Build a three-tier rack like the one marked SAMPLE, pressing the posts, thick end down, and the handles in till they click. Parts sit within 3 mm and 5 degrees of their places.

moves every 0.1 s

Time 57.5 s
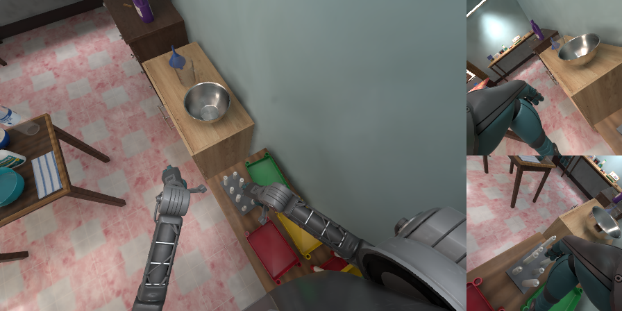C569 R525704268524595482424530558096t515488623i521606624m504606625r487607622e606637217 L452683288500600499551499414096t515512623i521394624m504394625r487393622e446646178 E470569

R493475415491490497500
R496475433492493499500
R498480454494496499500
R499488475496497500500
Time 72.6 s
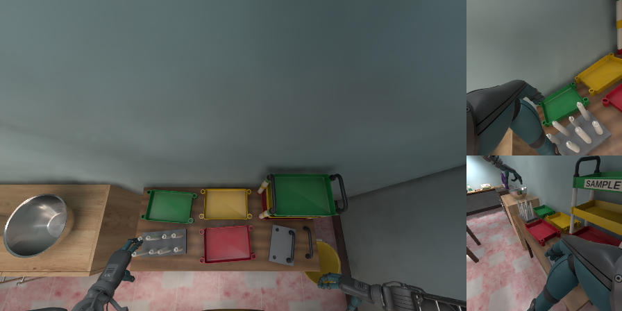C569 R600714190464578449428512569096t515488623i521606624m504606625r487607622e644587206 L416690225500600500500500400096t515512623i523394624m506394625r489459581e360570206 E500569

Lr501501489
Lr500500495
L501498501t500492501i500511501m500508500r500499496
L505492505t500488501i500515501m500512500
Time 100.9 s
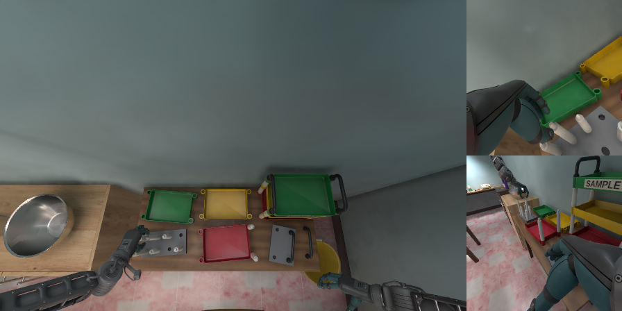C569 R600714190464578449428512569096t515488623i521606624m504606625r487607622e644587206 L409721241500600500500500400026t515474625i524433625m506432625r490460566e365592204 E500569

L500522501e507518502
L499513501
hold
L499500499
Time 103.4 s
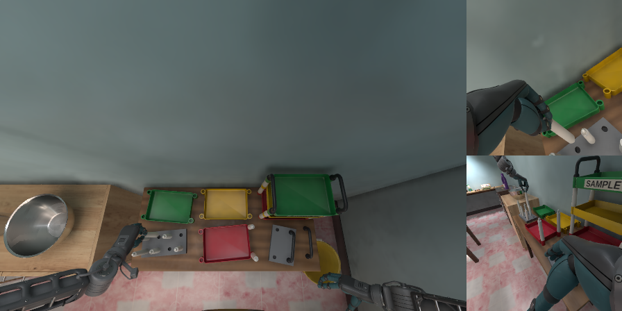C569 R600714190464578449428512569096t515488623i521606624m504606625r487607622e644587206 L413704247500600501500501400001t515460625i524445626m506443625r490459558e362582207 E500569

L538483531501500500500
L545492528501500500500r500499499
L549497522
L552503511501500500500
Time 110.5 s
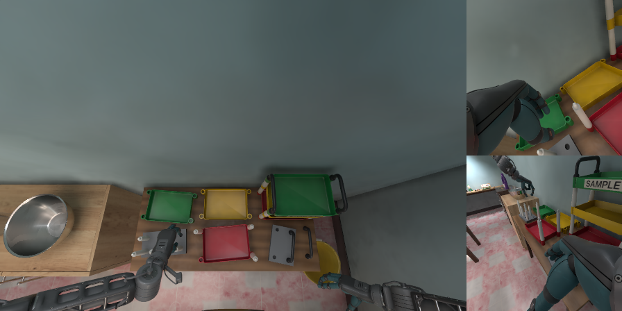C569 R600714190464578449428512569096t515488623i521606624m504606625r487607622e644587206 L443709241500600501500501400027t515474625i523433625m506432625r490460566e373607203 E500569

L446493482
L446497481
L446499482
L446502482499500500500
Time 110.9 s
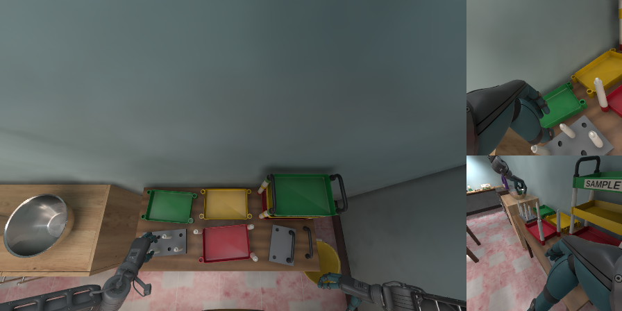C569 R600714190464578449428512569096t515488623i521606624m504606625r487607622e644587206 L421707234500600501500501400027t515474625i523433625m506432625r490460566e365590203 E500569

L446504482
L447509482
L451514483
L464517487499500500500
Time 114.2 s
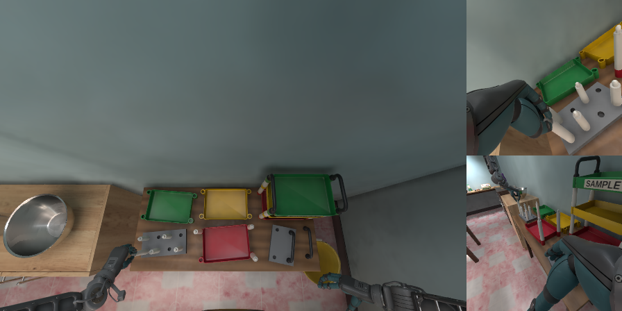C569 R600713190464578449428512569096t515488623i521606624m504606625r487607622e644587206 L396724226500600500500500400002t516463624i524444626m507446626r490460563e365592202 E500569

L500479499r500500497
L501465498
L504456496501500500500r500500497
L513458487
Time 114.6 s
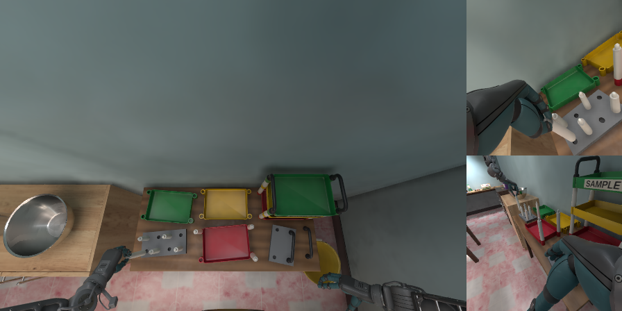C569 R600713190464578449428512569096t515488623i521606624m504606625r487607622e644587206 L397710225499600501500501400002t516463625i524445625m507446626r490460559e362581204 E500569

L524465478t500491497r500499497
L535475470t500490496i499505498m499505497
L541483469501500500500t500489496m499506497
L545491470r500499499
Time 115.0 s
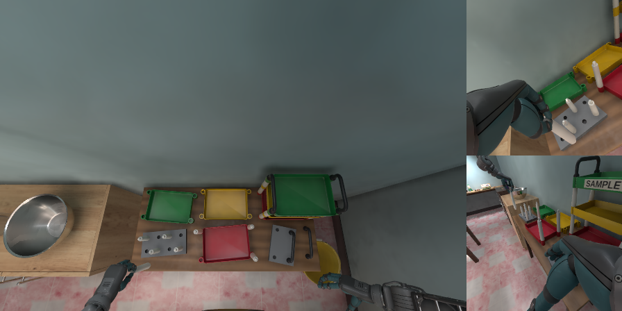C569 R600713190464578449428512569096t515488623i521606624m504606625r487607622e644587206 L411700213499600501500501400001t516462624i524445625m506447625r490459557e361577203 E500569

L548496475
L551500482501500499500t500493498i499503499m500504498r500499499
L553503488r500499499
L554507496
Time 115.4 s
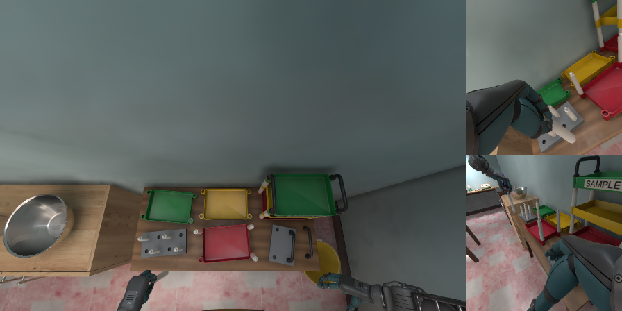C569 R600713190464578449428512569096t515488623i521606624m504606625r487607622e644587206 L432700206500600502500502400002t516463624i524445625m506447625r490457556e365590196 E500569

L554509503r500499500e521543488
L552512511501500500500
L550515516
L547518519
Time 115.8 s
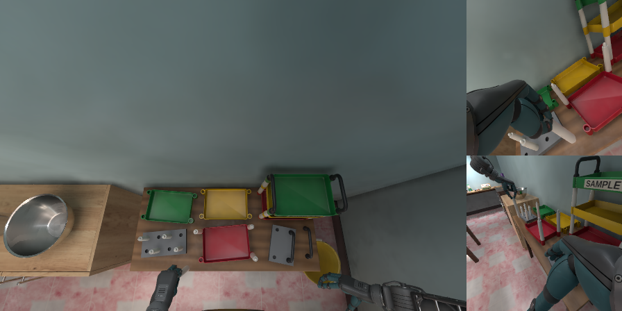C569 R600714190464578449428512569096t515488623i521606624m504606625r487607622e644587206 L454706210500600503500503400002t516463624i524445625m506447625r490457556e375608192 E500569

L542520519
L530520515t499491497i499504499
L518519510501500500500t499490497m500505498
L507512504t499489496i499505498
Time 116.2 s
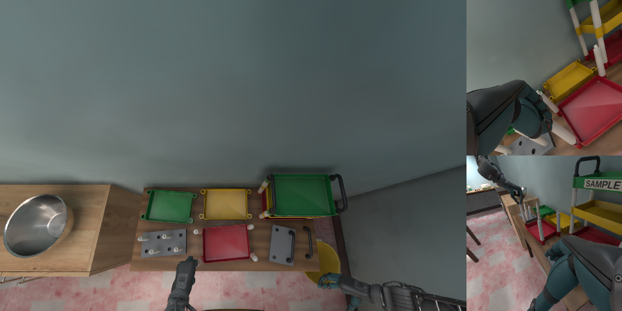C569 R600714190464578449428512569096t515488623i521606624m504606625r487607622e644587206 L465714216499600504500504400002t516462624i524445625m507446625r490457556e385620190 E500569

Lt499493498i499504499m500504498
hold
hold
L499502500
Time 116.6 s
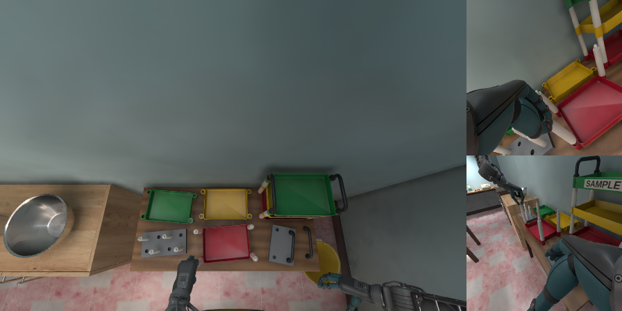C569 R600714190464578449428512569096t515488623i521606624m504606625r487607622e644587206 L465715216500600504500504400002t516463624i524445626m507446625r490457556e386621190 E500569

L498504500500500501500
L498503500
L499501500
hold
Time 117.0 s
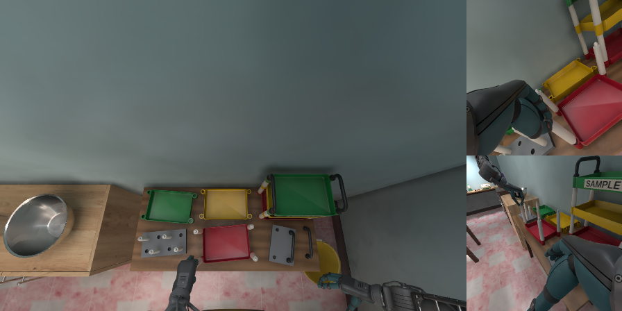C569 R600714190464578449428512569096t515488623i521606624m504606625r487607622e644587206 L464716216499600504500504400002t516463624i524445626m507446625r490457556e386621190 E500569

hold
L501502500
L501503499
L501504500
L500505500e502503504
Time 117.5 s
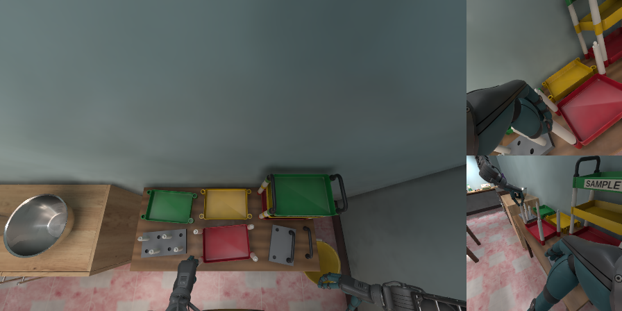C569 R600714190464578449428512569096t515488623i521606624m504606625r487607622e644587206 L465717216499600504500504400002t516463624i524445626m507446625r490457556e387622190 E500569

L500507500
L500508500
L500506499
hold
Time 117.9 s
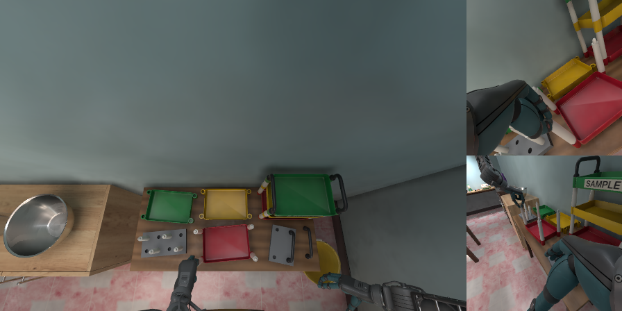C569 R600714190464578449428512569096t515488623i521606624m504606625r487607622e644587206 L464719216499600504500504400002t516463624i524445626m507446625r490457556e388623191 E500569

hold
hold
L501502500
L500506500
L499511500
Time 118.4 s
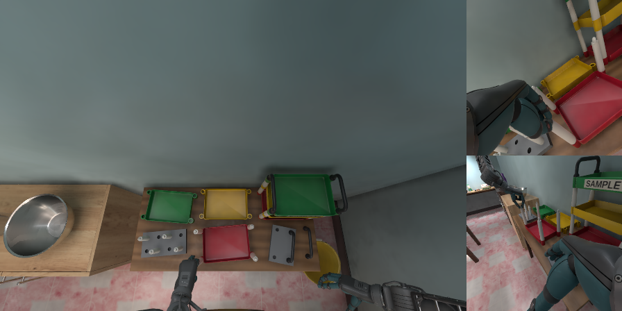C569 R600714190464578449428512569096t515488623i521606624m504606625r487607622e644587206 L465721216499600504500504400002t516463624i523445626m507446625r490457556e388623191 E500569

L496514499
L495516498
L494518497t501490497
L494519496t501488496i499503498m499504499
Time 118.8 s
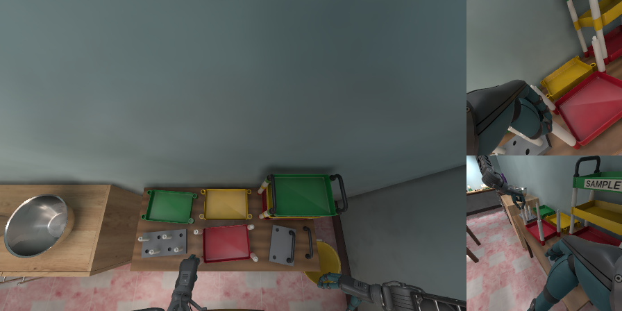C569 R600714190464578449428512569096t515488623i521606624m504606625r487607622e644587206 L465722217500600505500505400002t515464624i523447625m506448623r490457556e389624191 E500569

L494517496
L496511496
L498503498m500504500
L499496498
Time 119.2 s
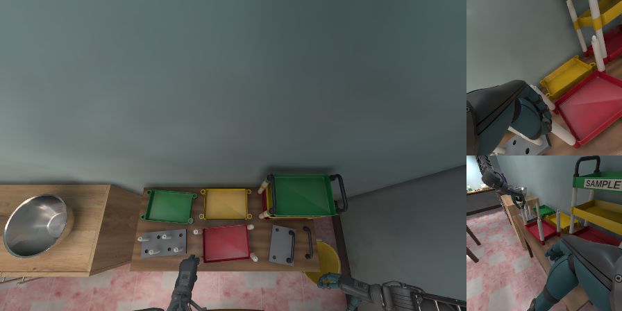C569 R600714190464578449428512569096t515488623i521606624m504606625r487607622e644587206 L465722216499600504500504400002t515463624i523445624m506448623r490457556e389624191 E500569

L500491499
L501491500t501491498i499505499
Lt500493498i500504499m500503499
hold
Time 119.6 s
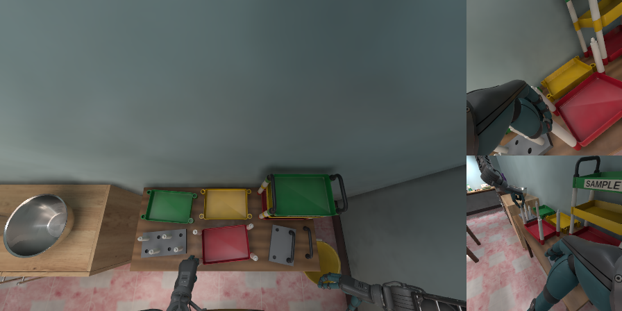C569 R600713190464578449428512569096t515488623i521606624m504606625r487607622e644587206 L465720216499600504500504400002t515463624i524445625m506447625r490457556e388623191 E500569

hold
hold
hold
hold
L500504500
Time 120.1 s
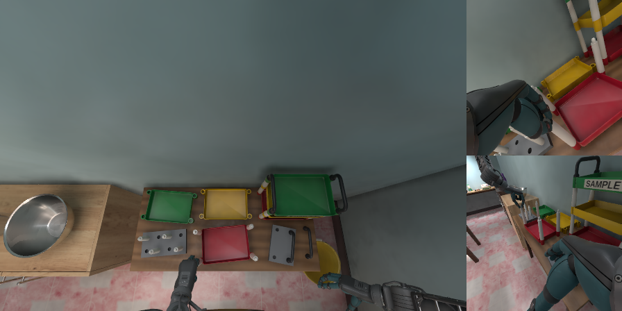C569 R600714190464578449428512569096t515488623i521606624m504606625r487607622e644587206 L465720216499600504500504400002t515463624i524445625m506447625r490457556e388623191 E500569

L500507500
L500506500
Lt501491497m500504498
Lm500505498
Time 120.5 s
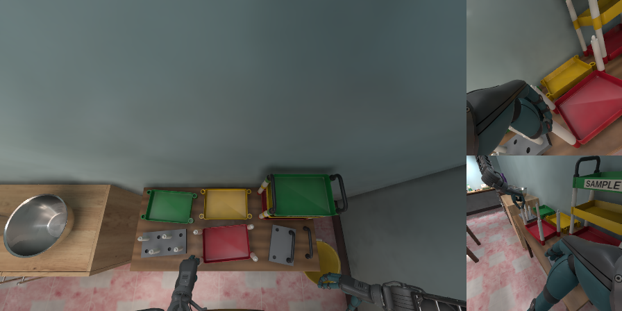C569 R600714190464578449428512569096t515488623i521606624m504606625r487607622e644587206 L464722216499600504500504400002t516463624i524445625m506448625r490457556e389624190 E500569

Lt501490497
Lt500492498m499504498
Lt500497499i500501499m500501499
Lt500501500i500499500m500499500
Lt500503500i500497500m500496500
Lt500505500i500495500m500495500
Lt500510499i501489500m500486500r500502504
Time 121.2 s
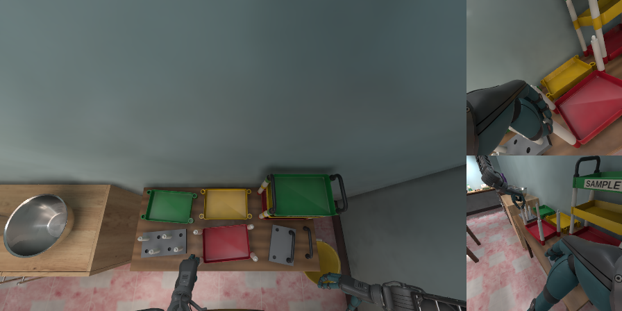C569 R600714190464578449428512569096t515488623i521606624m504606625r487607622e644587206 L465722216499600504500504400010t516468625i524441625m506443624r490457556e389624190 E500569

Lt500507500i500491501r500501505
L500500500m500493501r500501505
L500498500t499500500i499499500r500501505
L500490501r500501505
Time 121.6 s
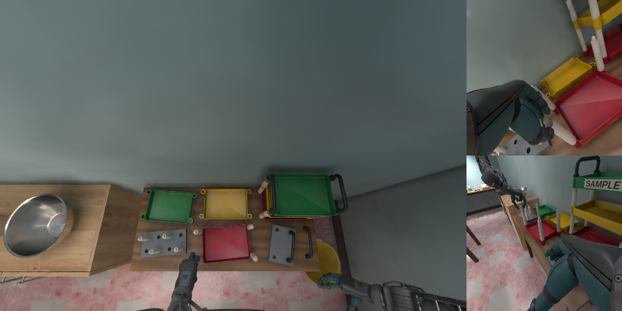C569 R600714190464578449428512569096t515488623i521606624m504606625r487607622e644587206 L465721216499600504500504400024t515473624i524434625m507433625r490459563e389624190 E500569

L502482503501500500500r500501504e494495503
L508481513503500500500e498500506
L516486525505500500500
L523496537506500500500
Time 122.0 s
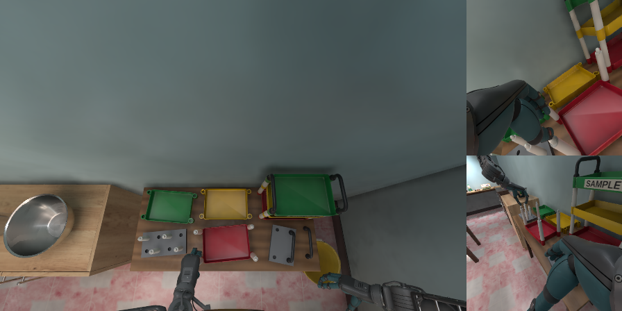C569 R600714190464578449428512569096t515488623i521606624m504606625r487607622e644587206 L469714223499600508500508400024t515473624i524434625m507434625r490459566e388624192 E500569

L527504543506500500500
L528513545507500500500
L528518544507500499500
L527523543507501499500e532522518
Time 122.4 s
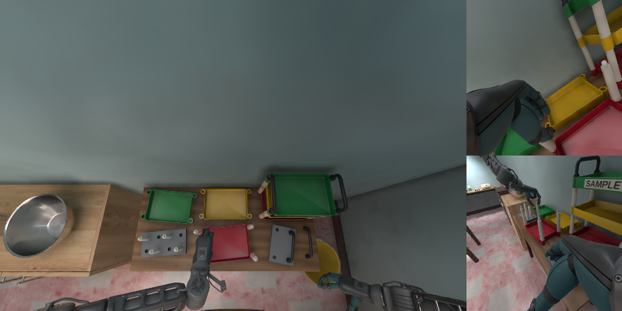C569 R600714190464578449428512569096t515488623i521606624m504606625r487607622e644587206 L480720241499598518500518402024t515473624i524434625m507434625r490459566e399632196 E500569

L526526541507500500500e534521520
L524531539507500500500
L523535535507500499500
L519540530507500499500
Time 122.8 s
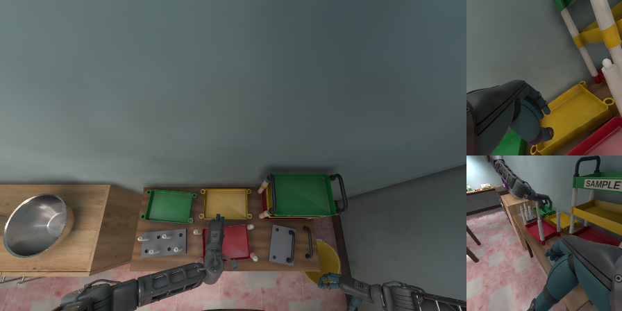C569 R600713190464578449428512569096t515488623i521606624m504606625r487607622e644587206 L490733258500596528500528404024t515473624i524434625m507434625r490459566e414641204 E500569

L515543524506500500500
L509538514505500500500
L504529506503500500500
L500516501502500500500
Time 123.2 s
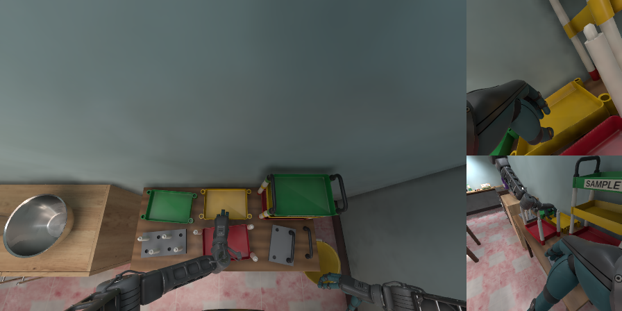C569 R600713190464578449428512569096t515488623i521606624m504606625r487607622e644587206 L493747263500594534500534406024t515473624i524434625m507434625r490459566e431645209 E500569

hold
hold
hold
hold
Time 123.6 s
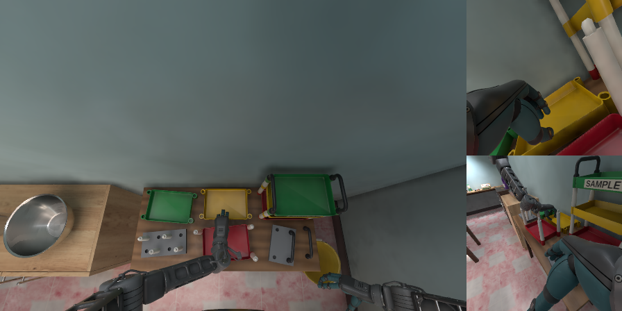C569 R600713190464578449428512569096t515488623i521606624m504606625r487607622e644587206 L493747263500594534500534406024t515473624i524434625m507434625r490459566e432645209 E500569

L500509499
L500518500499500500500
L501521502
L500519504
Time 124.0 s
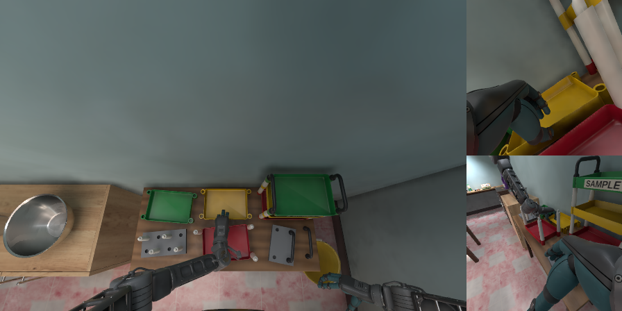C569 R600713190464578449428512569096t515488623i521606624m504606625r487607622e644587206 L493754264500594534500534406024t515473624i524434625m507434625r490459566e438645210 E500569

L500518506
L500518507
L501517508
L500515506
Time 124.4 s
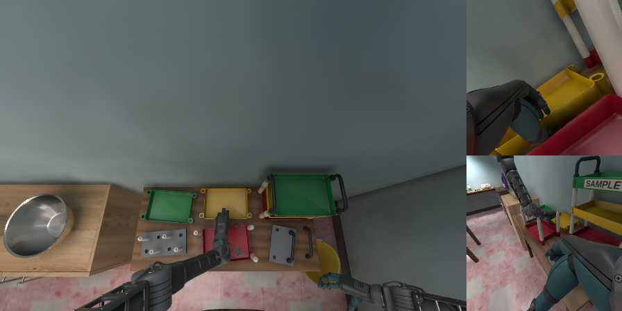C569 R600714190464578449428512569096t515488623i521606624m504606625r487607622e644587206 L493761266500594534500534406023t515472624i524434625m507434625r490459566e451645214 E500569

Lt501502501e534493506
hold
hold
hold
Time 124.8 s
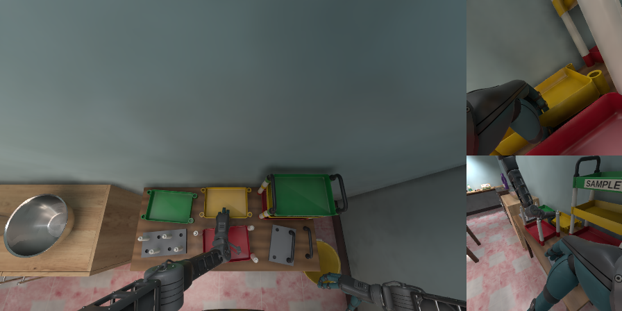C569 R600714190464578449428512569096t515488623i521606624m504606625r487607622e644587206 L494762267500594534500534406022t515471624i524434625m507434625r490459566e459643216 E500569

Lt501502500i500504500m500505500
Lt500502500
Li500504500m500506500
L499500501i500504500m500506500
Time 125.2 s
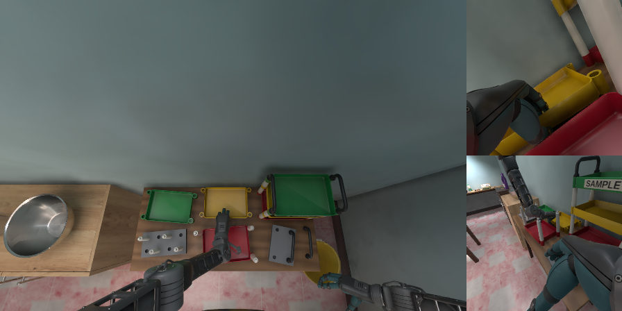C569 R600714190464578449428512569096t515488623i521606624m504606625r487607622e644587206 L494762267500594533500533406017t515471624i524438625m507439626r490459566e459643216 E500569

Li500504500m500506500
Li500505500m500506500
Li500505500m500506500
Li500505500m500505500
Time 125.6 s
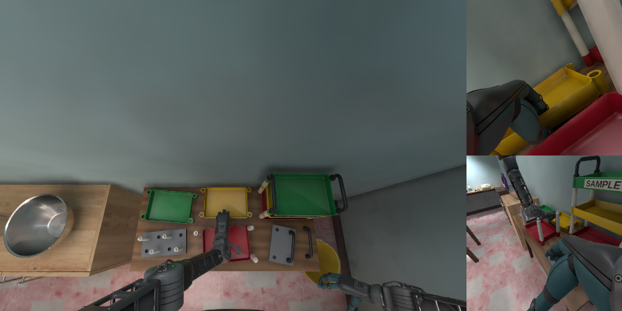C569 R600714190464578449428512569096t515488623i521606624m504606625r487607622e644587206 L494762267500594533500533406010t514471624i524444625m507447626r490459566e459643216 E500569

Li500505500
Lt501501501
Lt502487497i498506497m499507496r500500499
Lt504467486i496514492m498516489r500500497
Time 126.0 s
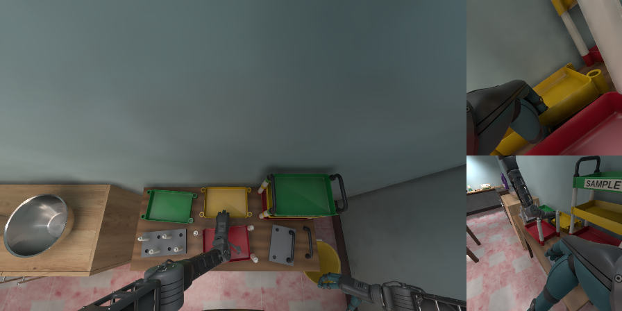C569 R600714190464578449428512569096t515488623i521606624m504606625r487607622e644587206 L493762267500594533500533406000t515466623i523451624m506452624r490459565e459643216 E500569

Lt508452470i494522486m497523482
Lt508453467i494522486m497525481r500500497
Lt508453467i494524485m497527480r500500497
L500494499i493525485
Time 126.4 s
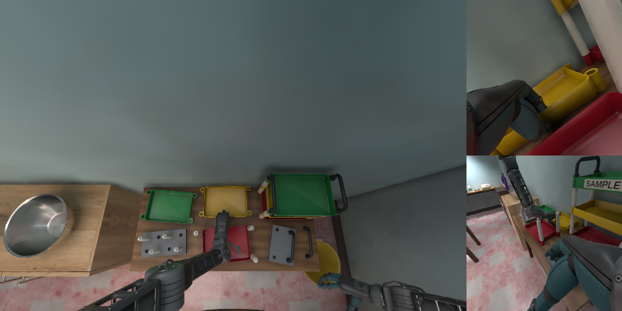C569 R600714190464578449428512569096t515488623i521606624m504606625r487607622e644587206 L494762267500594534500534406000t515463622i523451623m506452624r490459561e460643216 E500569

L500487499m496527479r500500497
L498482500
L499480501i493525484r500499497
L501482501
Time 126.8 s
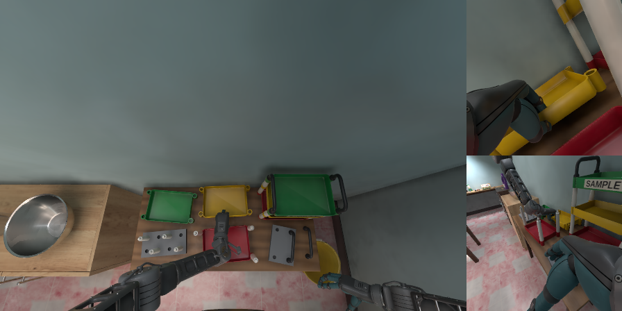C569 R600714190464578449428512569096t515488623i521606624m504606625r487607622e644587206 L493755267500594533500533406000t515463622i523451624m506452624r490459558e443645213 E500569

L500489499
L500495499r500499498
hold
hold
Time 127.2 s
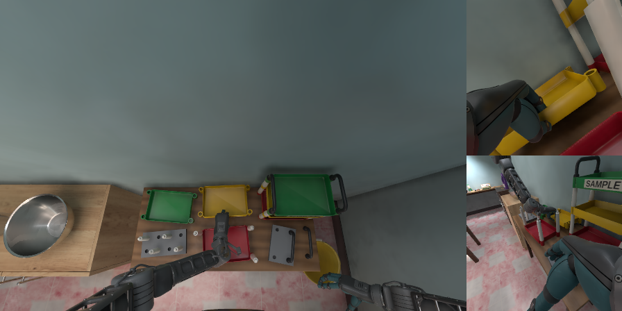C569 R600714190464578449428512569096t515488623i521606624m504606625r487607622e644587206 L493753267500594533500533406000t515463622i523451624m506452624r490458556e439645212 E500569

L499490499501500500500
L498477497502500500500
L493464493
L489456489502500500500
